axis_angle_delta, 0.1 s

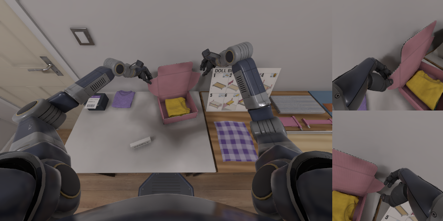R 648 -211 1073, 14 17 -97, 99 -1 14, 26, tips 15 26 125, 24 67 125, 6 67 126, -10 41 66, -21 39 60. L 640 98 1006, -3 -44 -90, -98 18 -5, 0, tips 18 -39 124, 25 -54 126, 6 -50 124, -10 -43 56, -22 -42 50. Base. Head 0 56. Camera 106 0 1487, 56 0 -83, 0 -100 0

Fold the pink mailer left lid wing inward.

right position: 0.0 0.0 0.0; thumb: 0.0 0.0 0.0; index: 0.0 0.0 0.0; middle: 0.0 0.0 0.0; ring: 0.0 0.0 0.0; little: 0.0 0.0 0.0
left position: -0.1 0.0 -0.1; rotation: 0.00 0.04 -1.00 1.5; thumb: -0.2 -1.8 -0.8; index: -0.3 1.1 -0.4; middle: 0.0 0.4 -0.2; ring: 0.0 0.0 0.0; little: 0.0 0.0 0.0
base: 0.0 0.0 0.0
